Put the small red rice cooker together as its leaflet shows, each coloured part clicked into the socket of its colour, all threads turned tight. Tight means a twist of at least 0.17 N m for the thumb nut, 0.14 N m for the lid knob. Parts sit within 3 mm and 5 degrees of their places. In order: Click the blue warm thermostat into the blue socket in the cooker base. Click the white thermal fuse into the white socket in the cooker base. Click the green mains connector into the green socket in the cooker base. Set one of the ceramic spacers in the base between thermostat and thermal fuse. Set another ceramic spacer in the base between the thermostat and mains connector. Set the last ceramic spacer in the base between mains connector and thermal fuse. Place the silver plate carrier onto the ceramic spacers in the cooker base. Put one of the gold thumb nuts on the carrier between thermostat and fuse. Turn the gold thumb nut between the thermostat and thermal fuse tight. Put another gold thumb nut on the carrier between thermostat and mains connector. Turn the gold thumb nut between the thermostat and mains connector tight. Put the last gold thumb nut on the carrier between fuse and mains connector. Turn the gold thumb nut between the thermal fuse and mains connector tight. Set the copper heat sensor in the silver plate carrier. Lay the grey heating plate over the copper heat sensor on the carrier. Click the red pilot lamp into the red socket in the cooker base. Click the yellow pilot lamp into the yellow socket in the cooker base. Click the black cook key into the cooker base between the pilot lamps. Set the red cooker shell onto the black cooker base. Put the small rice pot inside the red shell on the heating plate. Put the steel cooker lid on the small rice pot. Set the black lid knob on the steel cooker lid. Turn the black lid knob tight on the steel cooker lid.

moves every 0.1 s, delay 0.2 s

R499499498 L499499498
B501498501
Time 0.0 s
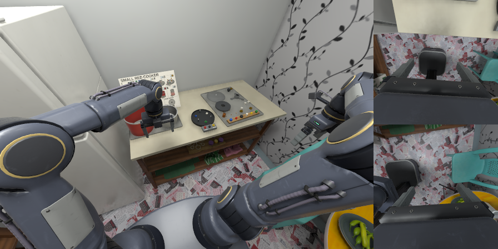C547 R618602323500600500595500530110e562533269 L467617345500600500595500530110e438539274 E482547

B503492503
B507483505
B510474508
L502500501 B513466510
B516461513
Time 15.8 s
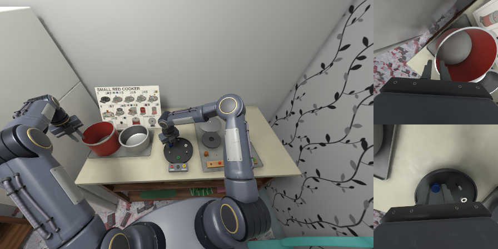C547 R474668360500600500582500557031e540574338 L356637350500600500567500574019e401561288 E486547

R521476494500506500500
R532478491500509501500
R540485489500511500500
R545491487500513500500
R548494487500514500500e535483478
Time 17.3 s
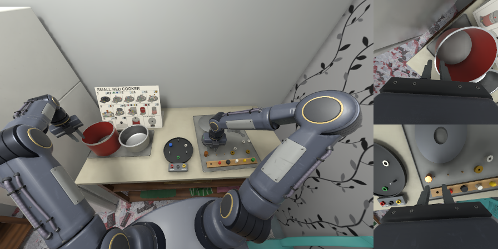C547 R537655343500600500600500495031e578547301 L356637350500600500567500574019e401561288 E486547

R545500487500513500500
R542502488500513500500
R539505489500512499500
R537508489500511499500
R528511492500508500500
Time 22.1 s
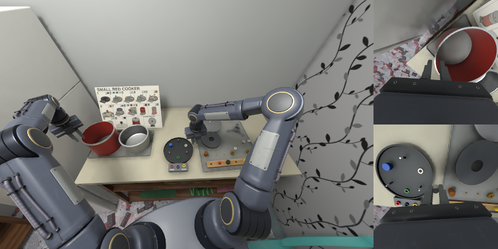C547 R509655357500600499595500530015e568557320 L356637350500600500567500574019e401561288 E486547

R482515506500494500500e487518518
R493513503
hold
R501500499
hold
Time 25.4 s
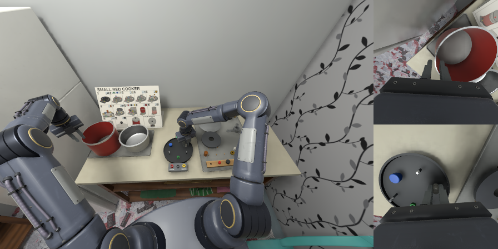C547 R498669362500600500591500542015e557569334 L355637351500600500567500574019e401562289 E486547

R500501499
R500498499
hold
hold
R500498499500500500519
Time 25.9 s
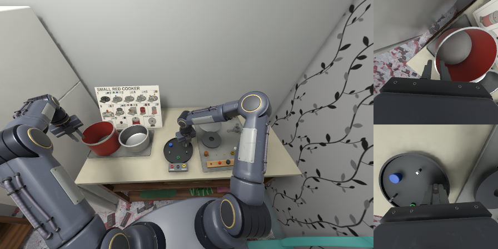C547 R498668361500600500591500542015e558568333 L356636350500600500567500574019e401561288 E486547

hold
hold
hold
hold
hold
R501495500
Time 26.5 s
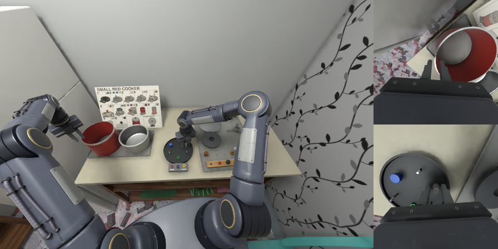C547 R498668361500600500591500542034e558568333 L356636350500600500567500574019e401561288 E486547

R501487500
R509480497500502500500e511491492
R522478493500506500500
R534480491500510500500
R541487489500513500500
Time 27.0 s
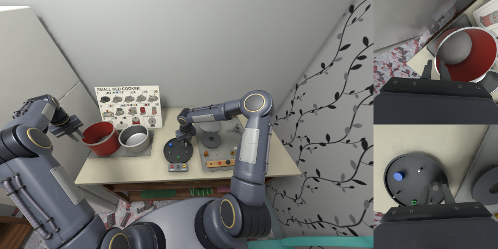C547 R498664361500600500591500541034e560565331 L356636350500600500567500574019e401561288 E486547

R545492488500514500500
R548495487500515500500
R550496487500516500500e524486469
R550498486500515500500
R549498486500515500500
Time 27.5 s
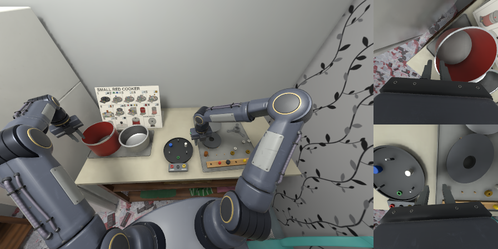C547 R521657355500600500598500518034e573555315 L356637350500600500567500574019e401561288 E486547

R549498486500516500500
R550498487500515500500
R551498487499515500500
R550498486499516500500
R549499486500516499500
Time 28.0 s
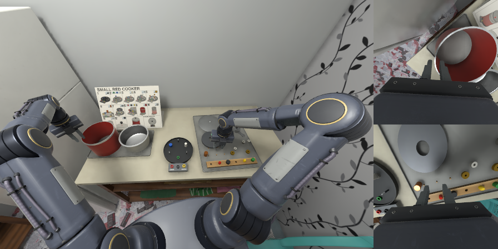C547 R548656349500600501599500488034e581547297 L356637350500600500567500574019e401561288 E486547

R548499487500514499500
R547499488500514500500
R546500488500514500500
R543501488500513499500
R540504489500512499500
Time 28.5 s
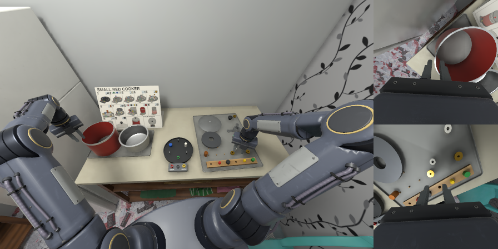C547 R574655342500600500592500460034e581542285 L356637350500600500567500574019e401561288 E486547

R536508490500512500500e510505498
R528511492500509500500
R515512495500505500500
R505509498
R502506498
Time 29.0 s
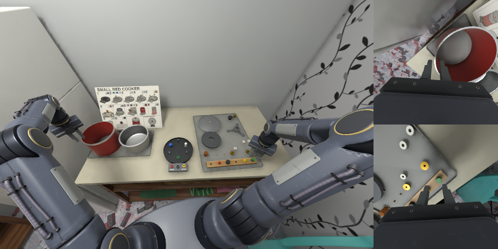C547 R595659336500600500581500441034e585544283 L355637350500600500567500574019e400561288 E486547

R501503499
hold
hold
hold
hold
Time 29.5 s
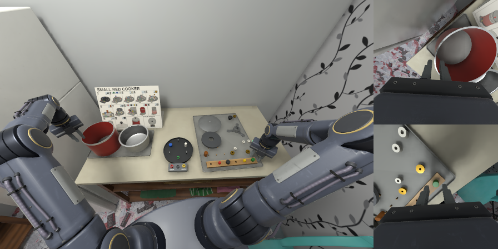C547 R596662336500600500580500440034e587545284 L355637350500600500567500574019e400561288 E486547

hold
hold
R499499499
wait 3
R501508499
R501516499
R500519499
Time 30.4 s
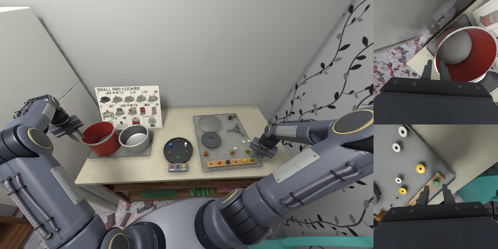C547 R596662336500600500580500440034e586545284 L355637350500600500567500574019e400561288 E486547

R500516499
R500510499
R500503499
hold
hold
